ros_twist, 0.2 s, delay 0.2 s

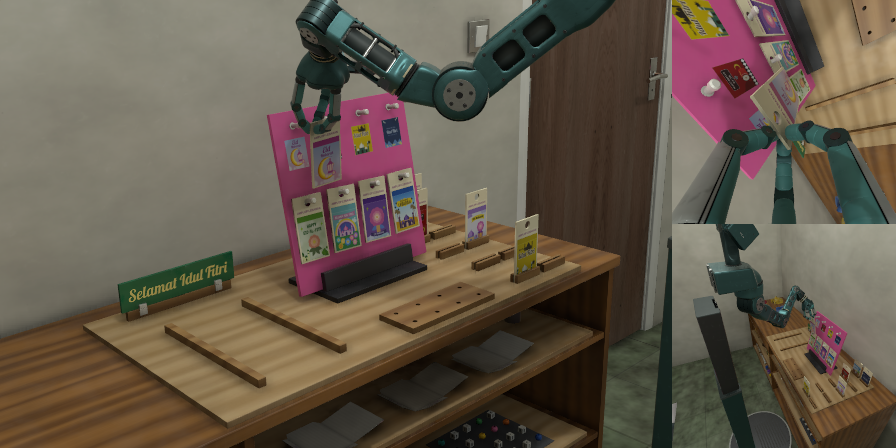R 588 209 365, 33 -5 -94, -42 89 -19, 2, tips 0 -9 152, 9 5 148, -8 5 153. Base. Camera -566 1298 676, 68 -67 -30, -71 -70 -4

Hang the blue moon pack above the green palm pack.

twist: {linear: {x: 0.038, y: 0.004, z: -0.002}, angular: {x: 0.05, y: 0.18, z: 0.00}}
gripper: {position: 0.000}
thumb: {thumb_x: 0.000, thumb_y: 0.000, thumb_z: 0.000}
index: {index_x: 0.000, index_y: 0.000, index_z: 0.000}
middle: {middle_x: 0.000, middle_y: 0.000, middle_z: 0.000}
cmd_vel: {linear: {x: 0.000, y: 0.000}, angular: {z: 0.00}}
